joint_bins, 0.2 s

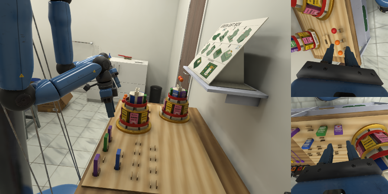R joints -40 -10 122 -10 -101 41, 350 -44 162, 24 -3 -97, 8 100 -1, 43. L joints 53 -3 106 36 -101 2, 384 408 152, 46 -35 -81, -59 56 -58, 36. Torso joints 838. Base. Camera 339 -821 523, 20 92 -33, 98 -17 11

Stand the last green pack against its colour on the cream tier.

139 105 131 126 151 137 117 128 128 128 128 128 128 97 128 128 128 128
